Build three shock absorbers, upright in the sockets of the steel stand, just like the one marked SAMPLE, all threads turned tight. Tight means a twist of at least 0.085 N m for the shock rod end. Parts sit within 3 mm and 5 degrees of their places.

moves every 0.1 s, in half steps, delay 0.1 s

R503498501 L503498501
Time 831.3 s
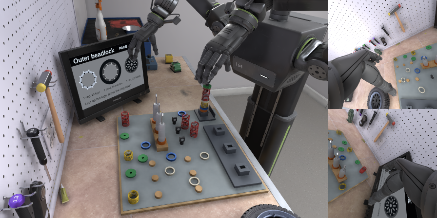C534 R484583463500600500417500444081t513490603i518589604m503590605r489590602l476588586e517526550 L531561384500600500583500556081t513510603i518411604m503411605r489410602l476412586e620513366

B499504496
B497513487
B493526474
L510500494 B490539461
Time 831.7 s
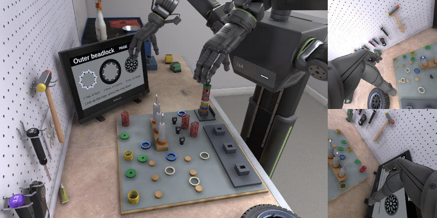C534 R486583465501600500415501447081t513490603i518589604m503590605r489590602l476588586e524526550 L530561385501600500585500553081t513510603i518411604m503411605r489410602l476412586e620513362

B488550450
B487558442
B487563437
B487565436
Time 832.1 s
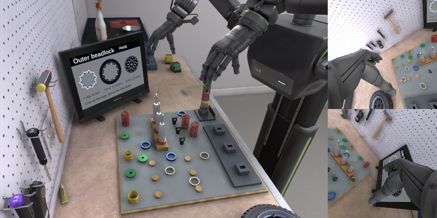C534 R505582467500600500408500461081t513490603i518589604m503590605r489590602l476588586e553526546 L536561381500600500592500539081t513510603i518411604m503411605r489410602l476412586e619514346

B487564437
B487559441
B488551448
B490541458
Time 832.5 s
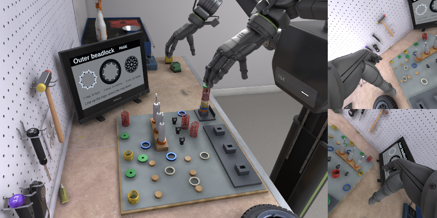C534 R524582467500600500402500479081t513490603i518589604m503590605r489590602l476588586e584526537 L539561377500600500598500521081t513510603i518411604m503411605r489410602l476412586e614513329

B493530470
B496517483
hold
hold
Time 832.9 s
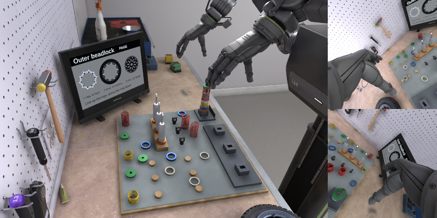C534 R528582466500600500401500483081t513490603i518589604m503590605r489590602l476588586e594526533 L539561375500600500599500517081t513510603i518411604m503411605r489410602l476412586e612513323

hold
hold
hold
hold
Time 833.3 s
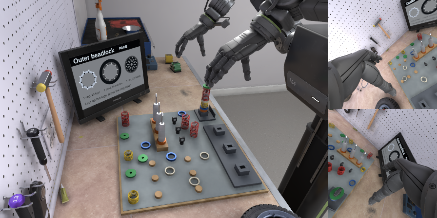C534 R528582468500600500401500483081t513490603i518589604m503590605r489590602l476588586e594526533 L539561377500600500599500517081t513510603i518411604m503411605r489410602l476412586e612513323

hold
hold
hold
hold
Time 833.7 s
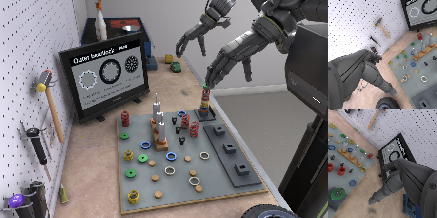C534 R528583467500600500401500483081t513490603i518589604m503590605r489590602l476588586e594526533 L538561376500600500599500517081t513510603i518411604m503411605r489410602l476412586e612513323

hold
hold
Lm500501500
Li498500500m500513500r500507501l500501501
Li497500500m500540488r500532497l501517506
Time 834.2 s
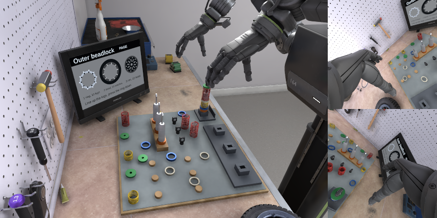C534 R528582467500600500401500483081t513490603i518589604m503590605r489590602l476588586e594526533 L539561376500600500599500517081t513510603i517411604m503414605r489411602l476412586e612513323

Li496500500m501547471r501553476l505544499
Li497500500m502536460r502547460l506553476
Lm502516469r501524458l504536460
Li499500500
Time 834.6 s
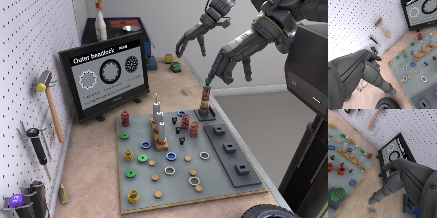C534 R528582467500600500401500483081t513490603i518589604m503590605r489590602l476588586e594526533 L539561376500600500599500517061t513510603i513411604m505462568r491467566l482468567e612513323

Lm500501495r500500493l500499485
Lr501500498l500500496
Rm500499500 Lm500500499r501500498l501500498
Ri498500500m500487500r500493501l500499501 Lr500500498
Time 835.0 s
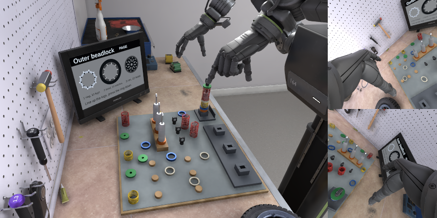C534 R528582467500600500401500483081t513490603i518589604m503589605r489590602l476588586e594526533 L539561376500600500599500517061t513511603i513411604m505463563r492467557l482467552e612513323

Ri497500500m500460488r500468497l501483506
Ri496500500m501453471r501447476l505456499 Ll500500499
Ri497500500m502464460r502454458l506447476
Rm502484469r501476461l504464460
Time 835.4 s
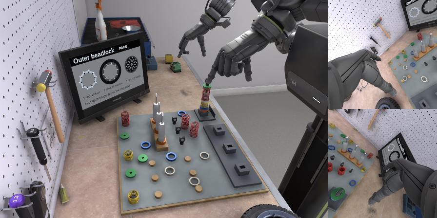C534 R528582467500600500401500483063t513490603i514589604m504541579r491538581l481545585e594526533 L539561376500600500599500517061t513511603i513411604m505463563r491467556l482467550e612513323

Ri499500500r500496477l502487468
Rm500499495r500499494l500499486
Rr501500498
R503498501m500500499r501500498l501500498
R499496509500502500500r501500498l501500498
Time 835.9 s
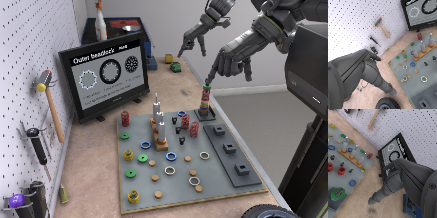C534 R528582467500600500401500483061t513489603i513589604m505537563r492534558l482532553e594526533 L539561376500600500599500517061t513511603i513411604m505463563r491467556l482467550e612513323

R496494523497506499500r500500498e511506511
R493492542495510498500r500500498l500500499e523512519
R490492560490514497500e533520528
R488492578486516497500e542532535
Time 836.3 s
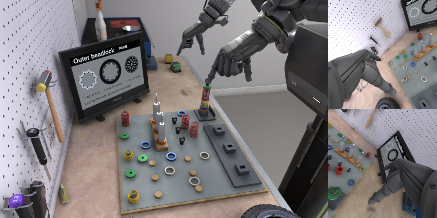C534 R526581474501600496401501488061t513489603i513589604m505537563r492534556l482532551e597528536 L539561376500600500599500517061t513511603i513411604m505463563r491467556l482467550e612513323

R489496589483518496500l500501499e547544541
R489502595478516494500e548558545
R491512594473514492500e544572545
R492524587468510491500e539586543
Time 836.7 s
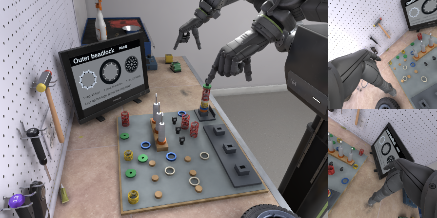C534 R524582487504599485400503496061t513489603i513589604m505537563r492534556l482533550e605538543 L539561377500600500599500517061t513511603i513411604m505463563r491467556l482467550e612513323

R492538570463504489500
R488552546459496491500e509604529
R483560516458486491500e489612520
R477564481459476491500e464614508
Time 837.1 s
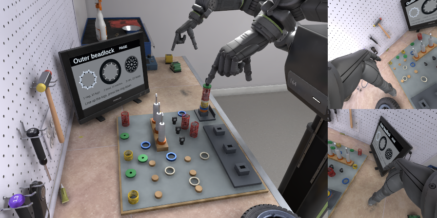C534 R522589496509592463400508494061t513489603i513589604m505537563r492534556l482533550e608554549 L539561377500600500599500517061t513511603i513411604m505463563r491467556l482467550e612514323

R473562449463468493500e440612496
R468556420466460496500e422606482
R465544398472454501500e410578470
R465530381477450503500e399546459
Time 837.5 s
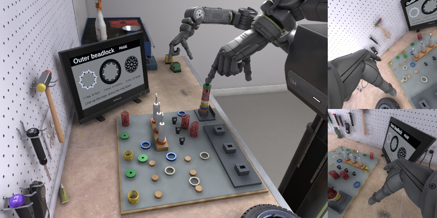C534 R517599483523582448405507469061t513489603i513589604m505537563r492534556l482533550e597571547 L538561377500600500599500517061t513511603i513411604m505463563r491467556l482467550e612513323

R468516373488448507500e394516450
R471506376496448510500e396494445
R475498385501450513500e403482442
R478490399506454515500e411466441
